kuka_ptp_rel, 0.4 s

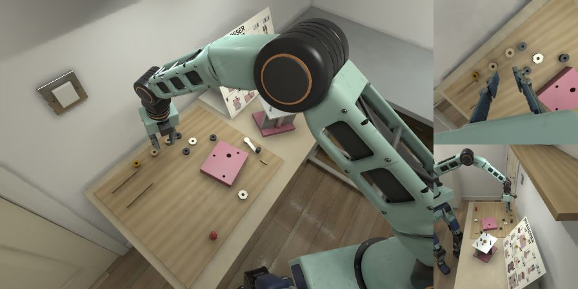R joints -38 58 7 71 -12 44 32, 527 425 95, 13 5 -99, 30 -95 -1, 40. Torso joints 430. Base. Camera 68 356 743, 54 -14 -83, -18 -98 4

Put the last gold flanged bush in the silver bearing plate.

PTP_REL {A1 -8.94, A2 12.05, A3 -3.00, A4 -20.97, A5 1.82, A6 10.28, A7 12.29}
